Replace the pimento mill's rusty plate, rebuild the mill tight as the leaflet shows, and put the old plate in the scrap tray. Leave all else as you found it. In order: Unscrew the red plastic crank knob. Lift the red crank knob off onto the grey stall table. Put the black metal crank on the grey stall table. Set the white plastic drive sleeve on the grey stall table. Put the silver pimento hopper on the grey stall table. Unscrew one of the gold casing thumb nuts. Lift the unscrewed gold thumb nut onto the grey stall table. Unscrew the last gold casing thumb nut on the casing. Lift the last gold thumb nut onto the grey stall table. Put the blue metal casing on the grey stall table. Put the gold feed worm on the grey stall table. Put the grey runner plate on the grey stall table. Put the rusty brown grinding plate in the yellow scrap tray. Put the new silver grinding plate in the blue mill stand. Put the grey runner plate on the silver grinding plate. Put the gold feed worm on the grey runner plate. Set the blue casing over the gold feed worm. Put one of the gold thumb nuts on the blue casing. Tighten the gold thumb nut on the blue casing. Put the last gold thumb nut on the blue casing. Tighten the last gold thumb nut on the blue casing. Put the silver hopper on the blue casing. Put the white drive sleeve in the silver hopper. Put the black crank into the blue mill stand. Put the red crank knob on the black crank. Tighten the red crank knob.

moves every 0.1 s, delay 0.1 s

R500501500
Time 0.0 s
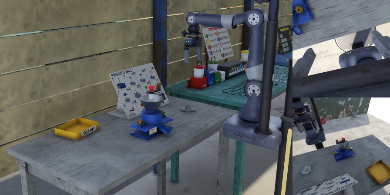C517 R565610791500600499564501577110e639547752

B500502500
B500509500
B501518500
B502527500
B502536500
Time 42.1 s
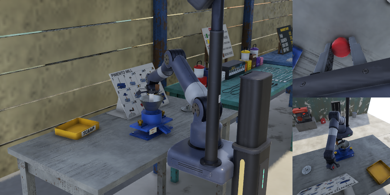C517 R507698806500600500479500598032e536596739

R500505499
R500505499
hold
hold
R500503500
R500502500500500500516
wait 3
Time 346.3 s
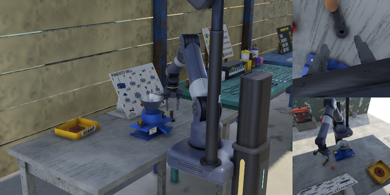C517 R536685795500600500600500504050e552575729

hold
hold
hold
hold
R500512499
R500525499
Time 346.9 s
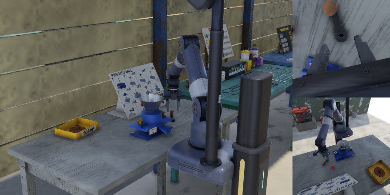C517 R537687796500600501600500504050e552577730

R500529498
R500526498500501500500
R500520499
R500514500
R500506500
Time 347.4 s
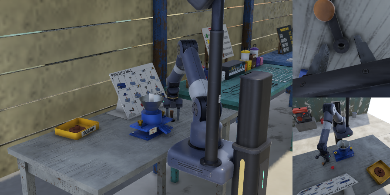C517 R537700795500600500600500503050e551584735

hold
hold
R500501499500500500460
R500501499500500500460
R500501500500500500460
R500500500500500500460
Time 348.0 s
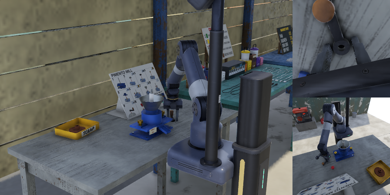C517 R537701795500600500600500503036e551584736

hold
hold
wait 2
R501495500
R500487499
R498474496
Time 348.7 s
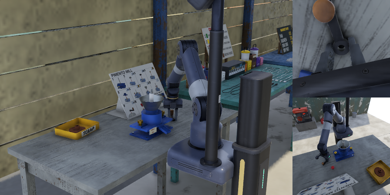C517 R537699795500600500600500503029e551584736

R495463493
R491456489
R489455486
R488455484
R487456483
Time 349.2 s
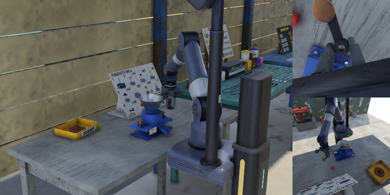C517 R533678790500600501600500503029e551572725

R485456481499499500500
R485457480
R484457478500499500500
R483459477
R482462475
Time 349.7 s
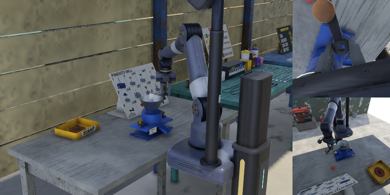C517 R524653778500600500600500504029e551560709

R480465473
R477469470
R475475467500499500500
R475485466
R476495469
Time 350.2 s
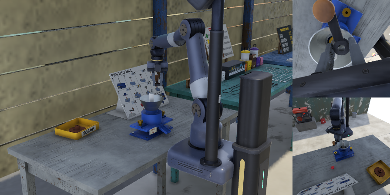C517 R512637762500600501600500505029e552553693

R482500476
R488502484
R494502492
hold
hold
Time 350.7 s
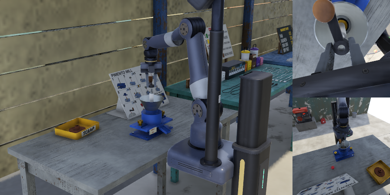C517 R505637752500600500600500505029e551552687

hold
R501508500
R501516500500500501500
R501518500
R500516500
R500512500
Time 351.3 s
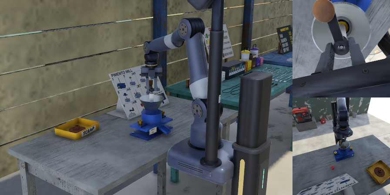C517 R505643752500600500600500505029e550552689

R500508499
R500504500
R500502500
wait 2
R501502499
hold
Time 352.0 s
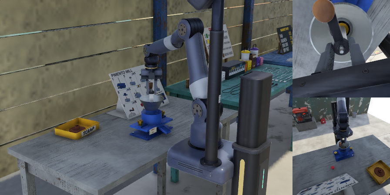C517 R505646753500600500600500505029e550553690

hold
hold
R500503500500500500521
hold
hold
hold
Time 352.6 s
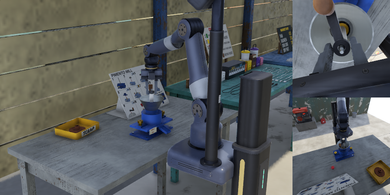C517 R505646752499600501600501505039e550553690

hold
hold
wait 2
R501489499
R501476502500499500497
R500468512500496500500
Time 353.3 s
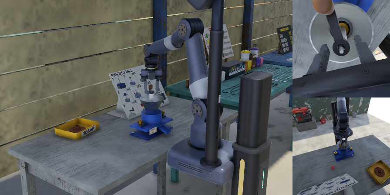C517 R505644752499600500600501505050e550552689

R500464525499491499500
R502468536499484499500
R502475544500477500500
R503484551500471500500
R503497552500468500500
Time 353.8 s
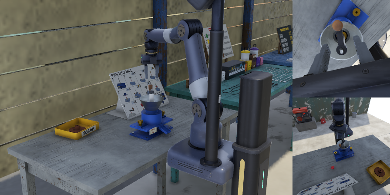C517 R506626767500600500596500529047e549555696

R502516548500466500500
R501533539500465500500
R501545533500463500500
R502550526500463500500
R502553521501463500500
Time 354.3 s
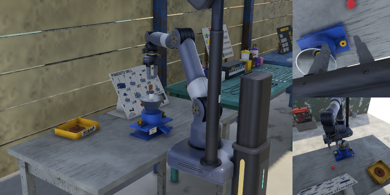C517 R506636791499600499559501581047e543567716

R501553517501465500500
R501553515500468500500
R501554515500471500500
R501552514501475500500
R501549512501479500500
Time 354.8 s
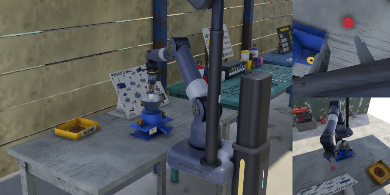C517 R507665801500600499500501600047e539580729

R501540509500487500500
R500528506500495500500
R500515503
hold
R500500500501500500500
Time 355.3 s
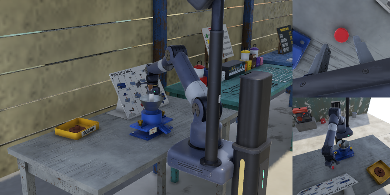C517 R507684806500600499479501598047e537591736

hold
hold
R501512499
R500524499
R500529499
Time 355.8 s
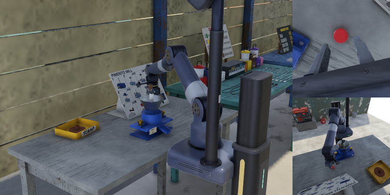C517 R507685806500600500479500598047e537591736

R500526499
R501521498
R501513499
R500506500
R500502500
